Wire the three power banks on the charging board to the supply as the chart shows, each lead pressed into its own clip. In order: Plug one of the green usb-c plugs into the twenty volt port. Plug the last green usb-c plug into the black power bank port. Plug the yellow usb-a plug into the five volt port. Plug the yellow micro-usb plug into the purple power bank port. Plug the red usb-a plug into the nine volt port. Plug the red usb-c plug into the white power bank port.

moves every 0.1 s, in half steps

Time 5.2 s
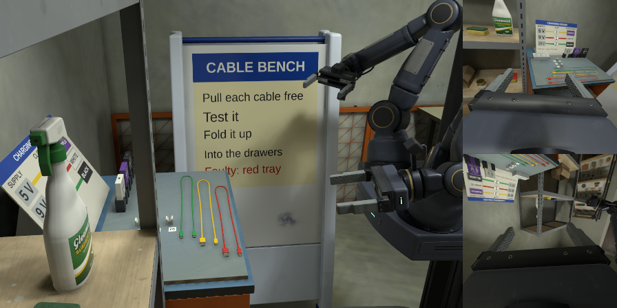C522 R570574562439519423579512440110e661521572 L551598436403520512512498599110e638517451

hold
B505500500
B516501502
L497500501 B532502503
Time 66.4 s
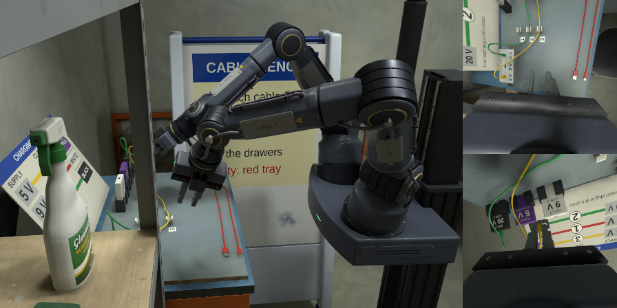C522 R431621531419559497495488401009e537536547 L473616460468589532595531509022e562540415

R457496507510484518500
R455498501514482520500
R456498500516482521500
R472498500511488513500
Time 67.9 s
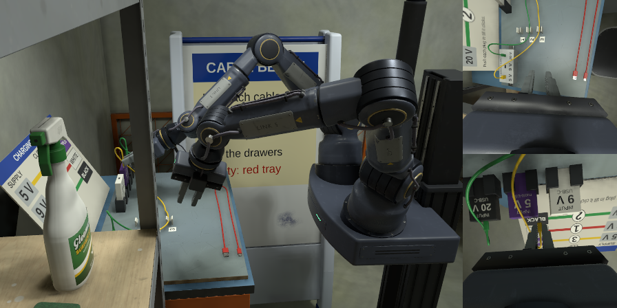C522 R418623535412547492509500400009e525544561 L473616460468589532595531509022e562540415

R488508540
R494502538
R497500528
R499500518
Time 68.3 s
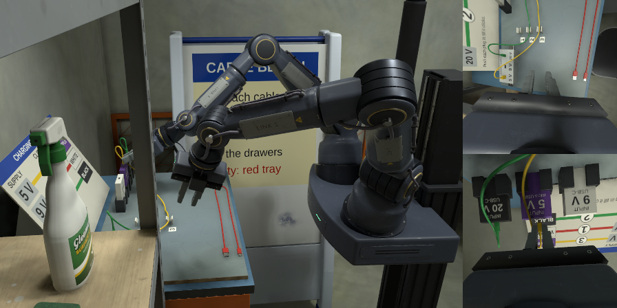C522 R417624542412547491510500401009e524545568 L473616460468589532595531509022e562540415

R499500509
R501502503
hold
R500504500
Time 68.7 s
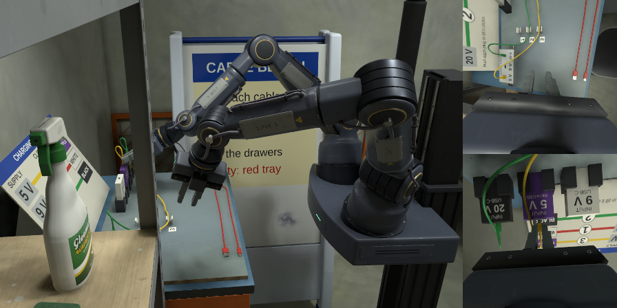C522 R416624542412547491510500401009e524546569 L473616460468589532595531509022e562540415

R499506502
R502508501
R503512502
R503516502
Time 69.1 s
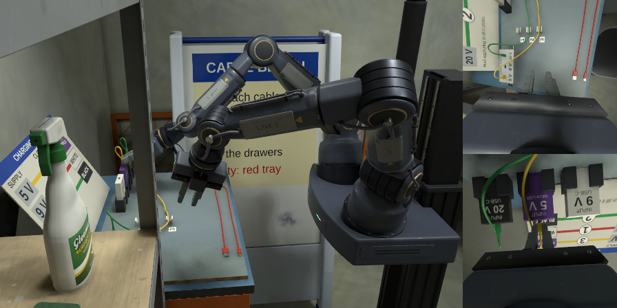C522 R416625542412546491510500401009e523546570 L473616460468589532595531509022e562540415

R505520503
R505526503
R506532501
hold
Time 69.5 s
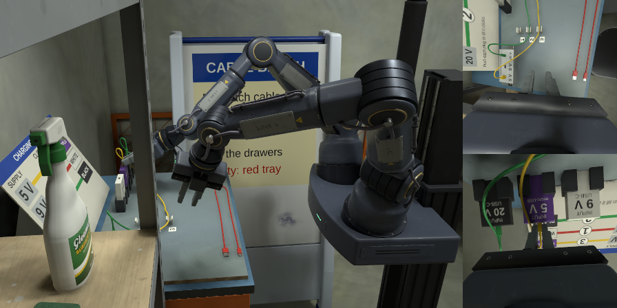C522 R416626542411545491510500400009e522548571 L473616460468589532595531509022e562540414

hold
R505522503500500493500
hold
R503520502
R503510502 L510500503495500497500
R504502500501500494511 L519500507490498494500
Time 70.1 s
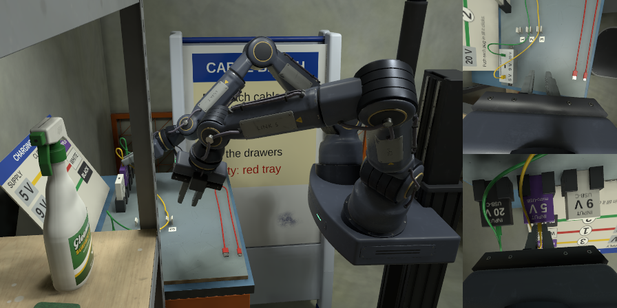C522 R416626542411545491510500400009e522548571 L474616460469590531595530509022e562540415

R504500500 L531500511483496493500
R506498501 L537502512482496492500
R517490503 L540504512480498491500e501482522
R527480505499500497500 L540506512480498491500e498486520
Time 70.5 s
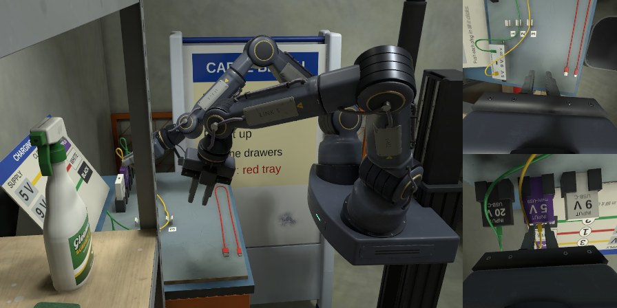C522 R417626542412547491510500400020e523546570 L480617462474595519596525507022e563535420

R538478506492508490500 L540512512478496490500
R544484507487518483500 L534514509480496491500
R542488504485520482500 L526514506483498493500
R536490502487516483500 L517510503489498496500
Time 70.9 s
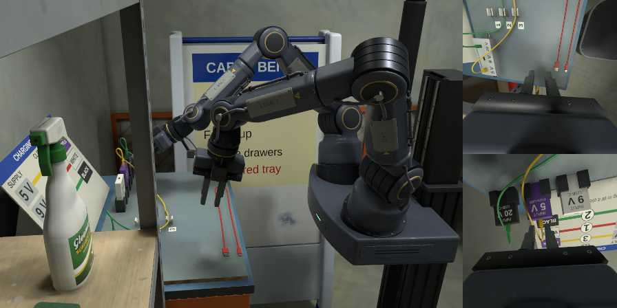C522 R425622543416555495500492400020e531538564 L487620464479598505598520506022e562533424

R533496503489514484500 L512510503491498495500
R531494502489514487500 L512508503493498496500
R533498503489514487500 L514508504493500496500
R536494502489516484496e549518346 L514512504490500497500
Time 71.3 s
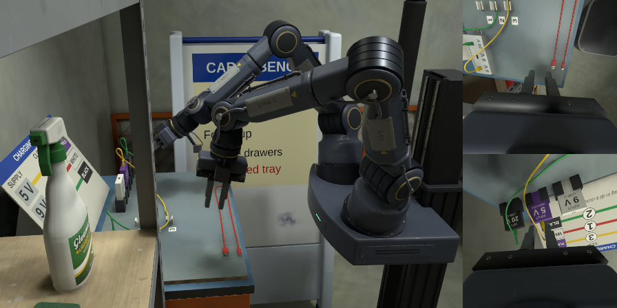C522 R432622544422563498489484402020e538534549 L489622464482598500598518506022e560533426

R545490499483520481500e554532337 L514518504489498496500
R554488499481524477500e550532376 L515520502488498493500
R562494504478530473500e541526418 L514522504486498492500
R576500505475534467500 L514528504482496492500
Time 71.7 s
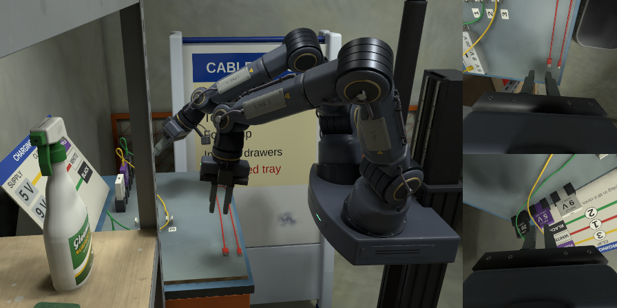C522 R442620543433574500471474408016e548539523 L492626465487599491599514506022e556534428

R585504501473538463500 L515534502480496491500
R592510498470538459500 L516536500478496490500
R588514496470538459500 L512534500480496491500
R591518495469540458500 L509536501478498490500
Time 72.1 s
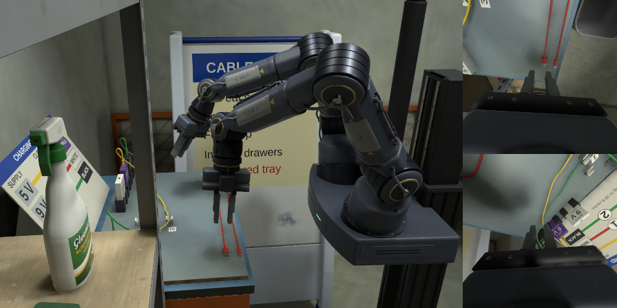C522 R459621541454589498441468426016e555540516 L494634465494597476599508507022e547537433

R587524493470538459500 L508536498478498490500
R586530492470538459500 L508536498478496490500e449530523
R582538490470538459500 L506530497482496492500
R576546489469538461500 L504524498483498493500
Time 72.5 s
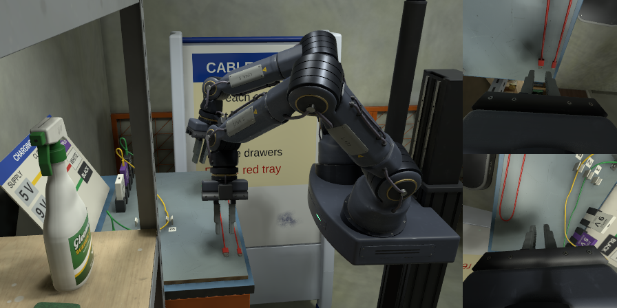C522 R476627539478597487416474452016e556539517 L496641464502593462600502509022e537542438

R568556491468538460500 L503516499489498496500
R556562491468538460500
R540560491471534462500 L503500499498500499500
R525552494477530468500
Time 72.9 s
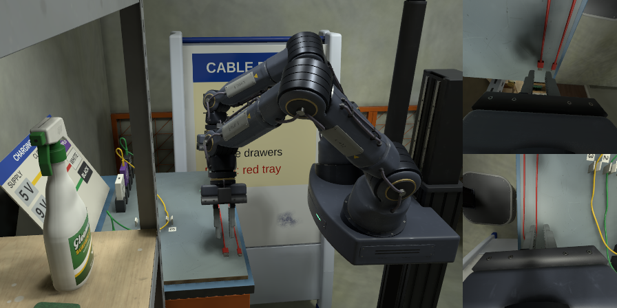C522 R488639536498595469402491480016e547541522 L496643463504590457600500510022e534544440

R511534497483522478500
R505514499
R503502499 L503498502
hold
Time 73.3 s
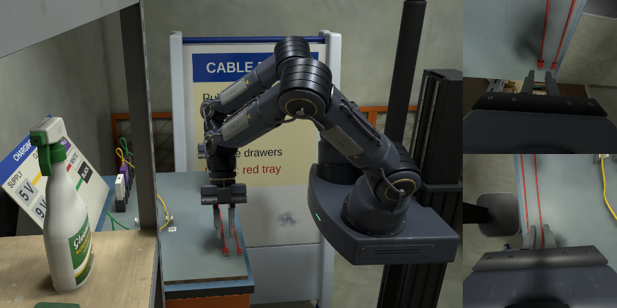C522 R489643536504592461400500490016e541544524 L496643463504590457600500509022e534544440

hold
R499518502500496500500 L501518498500498500500
R496534502500494500500 L502534497
R496540500 L502540497500498500500
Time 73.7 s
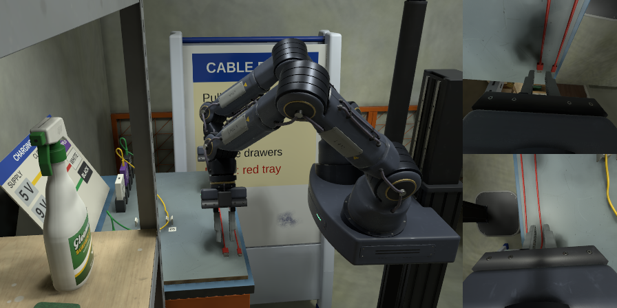C522 R488647536505592461401500488016e539546525 L496647463505590457599500510022e533546440

R499532502500498500500 L503532499
R502522501 L504522500
R502512501 L503512502
L502504501
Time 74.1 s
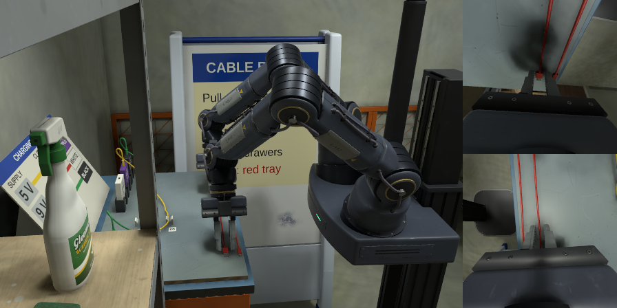C522 R488652536505592461401500487015e536549525 L496652463505590458599500511022e530548441

hold
R503502499500500500484 L500500500500500500478
hold
hold
